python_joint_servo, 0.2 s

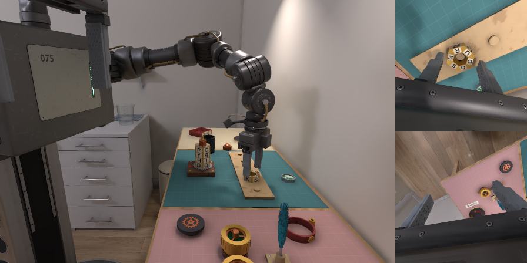R joints -26 141 50 117 -75 44 157, 420 -318 1125, 0 0 -100, 0 100 0, 110. L joints 102 10 -120 73 -67 19 128, 614 149 846, 0 0 -100, 44 90 0, 62. Torso joints 654. Base. Camera 609 -506 1138, -24 93 -27, 97 25 1
right.servo_j([-0.451, 2.468, 0.874, 2.039, -1.313, 0.769, 2.733])
right.gripper.move(0.110)
left.servo_j([1.784, 0.180, -2.092, 1.273, -1.166, 0.338, 2.226])
left.gripper.move(0.062)
torso.move(0.654)
base.move(0.000, 0.000, 0.000)

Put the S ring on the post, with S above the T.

right.servo_j([-0.451, 2.467, 0.874, 2.041, -1.312, 0.768, 2.735])
left.servo_j([1.757, 0.176, -2.109, 1.264, -1.137, 0.322, 2.228])
